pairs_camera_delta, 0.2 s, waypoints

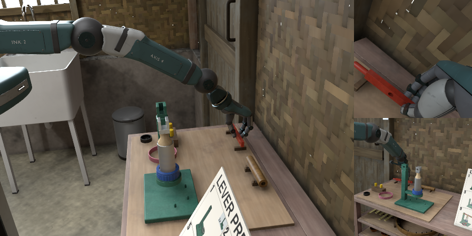R 205 53 1119, 5 87 49, 99 -9 6, 5, tips 15 35 124, 24 56 125, 6 55 125. Base. Camera 584, -7 -91 -42

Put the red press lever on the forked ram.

position x=-5 y=-12 z=-10 rotation rx=+2.0 ry=+2.3 rz=+3.4 grip=-5 thumb thumb_x=+2 thumb_y=+14 thumb_z=-5 index index_x=-1 index_y=-6 index_z=-2 middle middle_x=+0 middle_y=-7 middle_z=-3 | base forward=+0 left=+0 turn_left=+0.0
